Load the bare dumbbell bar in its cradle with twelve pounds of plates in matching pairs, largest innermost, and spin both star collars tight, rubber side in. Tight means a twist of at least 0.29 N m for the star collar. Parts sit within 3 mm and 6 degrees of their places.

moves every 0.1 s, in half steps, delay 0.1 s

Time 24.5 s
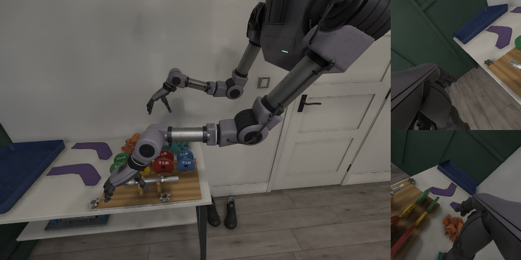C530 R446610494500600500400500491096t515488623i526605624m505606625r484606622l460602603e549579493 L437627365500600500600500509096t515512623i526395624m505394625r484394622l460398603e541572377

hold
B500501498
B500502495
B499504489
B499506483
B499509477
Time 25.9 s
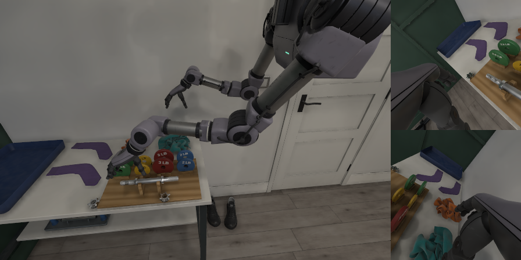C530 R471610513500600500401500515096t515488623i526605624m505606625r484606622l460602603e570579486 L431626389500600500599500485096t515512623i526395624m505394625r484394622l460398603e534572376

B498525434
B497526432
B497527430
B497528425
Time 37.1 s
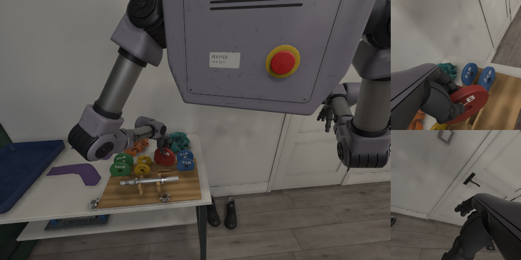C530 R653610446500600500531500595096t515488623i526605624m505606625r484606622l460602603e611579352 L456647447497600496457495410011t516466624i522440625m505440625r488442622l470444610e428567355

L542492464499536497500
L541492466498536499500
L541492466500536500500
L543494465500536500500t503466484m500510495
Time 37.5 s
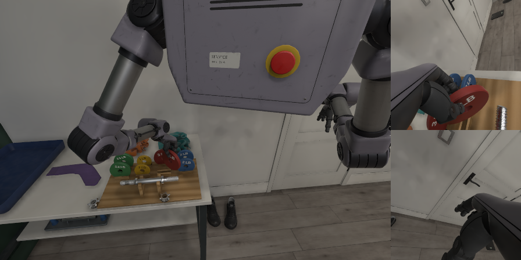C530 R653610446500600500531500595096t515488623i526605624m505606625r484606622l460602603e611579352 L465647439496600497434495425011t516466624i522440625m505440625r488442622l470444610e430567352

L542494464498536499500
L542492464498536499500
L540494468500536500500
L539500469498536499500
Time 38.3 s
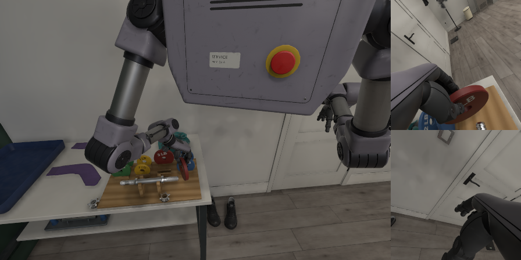C530 R653610446500600500531500595096t515488623i526605624m505606625r484606622l460602603e611579352 L481650427495600499405495468011t515466624i522440625m505440625r488442622l470444610e441572349

L503536499498532499500
L501532503500526500500
L495528501500518500500
L491524499500512500500
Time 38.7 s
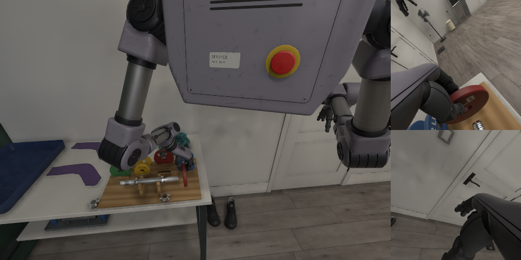C530 R653610446500600500531500595096t515488623i526605624m505606625r484606622l460602603e611579352 L482660426495600500400495492011t515466624i522440625m505440625r488442622l470444610e445576355

L487516499500506500500
L488510500500502500500
L492502502
hold
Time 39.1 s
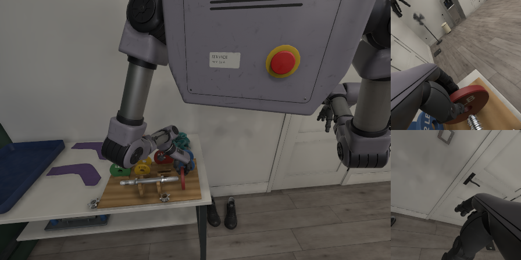C530 R653610446500600500531500595096t515488623i526605624m505606625r484606622l460602603e611579352 L479665425495600500400495497011t515466624i522440625m505440625r488442622l470444610e446577358

hold
hold
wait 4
L496492502
L492490502
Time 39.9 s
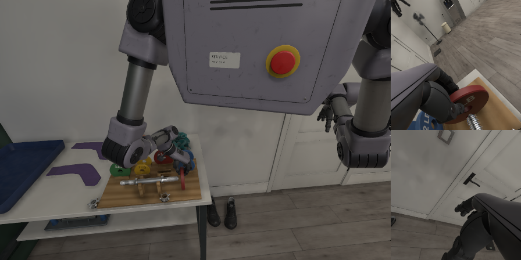C530 R653610446500600500531500595096t515488623i526605624m505606625r484606622l460602603e611579352 L479665426495600500400495497011t515466624i522440625m505440625r488442622l470444610e446577358

L486490501499500502500
L482492499
L484492500501500503500
L484492500
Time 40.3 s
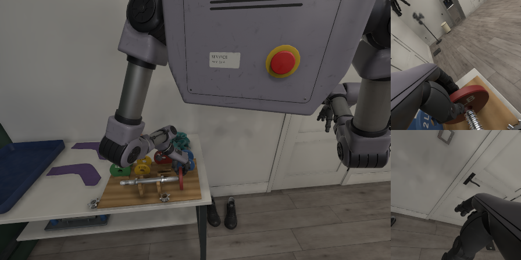C530 R653610446500600500531500595096t515488623i526605624m505606625r484606622l460602603e611579352 L477665425494600500400494497011t515466624i522440625m505440625r488442622l470444610e444576359

L486492501
L487492502
L492492502
hold
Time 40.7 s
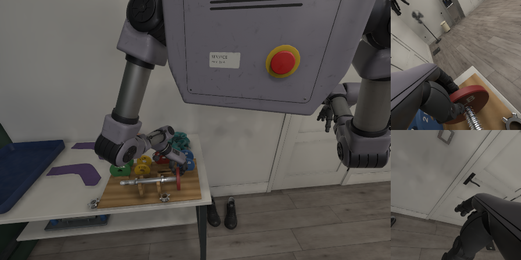C530 R653610446500600500531500595096t515488623i526605624m505606625r484606622l460602603e611579352 L474665425493600500400493497011t515466624i522440625m505440625r488442622l470444610e441575359

hold
hold
L479492500
L462492498
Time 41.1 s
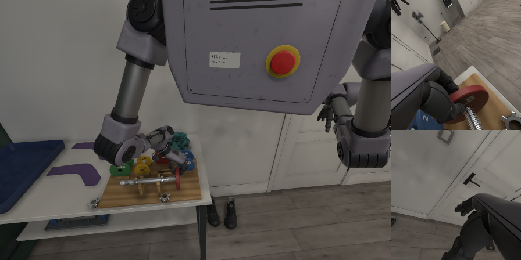C530 R653610446500600500531500595096t515488623i526605624m505606625r484606622l460602603e611579352 L473665425494600500400494497011t515466624i522440625m505440625r488442622l470444610e441575359

L451492497
L453492498
L454492499
L455492497
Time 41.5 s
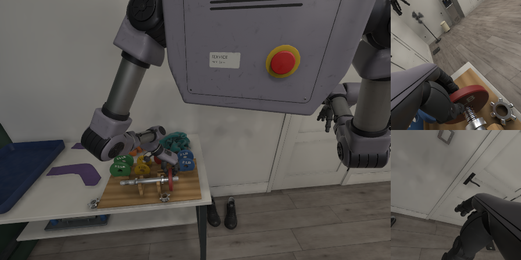C530 R653610446500600500531500595096t515488623i526605624m505606625r484606622l460602603e611579352 L463665424494600500400494497011t515466624i522440625m505440625r488442622l470444610e433571360

L464492498
L477500500t502475490i499516494m500508496r500504499
L490500501t500491497i500506498m500503498r500501500
L493496500t500501500i500499500m500499500r500499500
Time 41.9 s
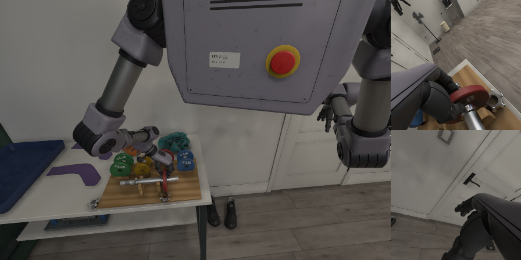C530 R653610446500600500531500595096t515488623i526605624m505606625r484606622l460602603e611579352 L457666424494600500400494497012t515466624i522440626m505440625r488441622l470444610e428568362

Ll500499500
L496496500t500501500r500500499l500498500
Lt500501500i500500499m500500499r500500499
L497498498t500503500i500498500m500498500r500498500l499496500
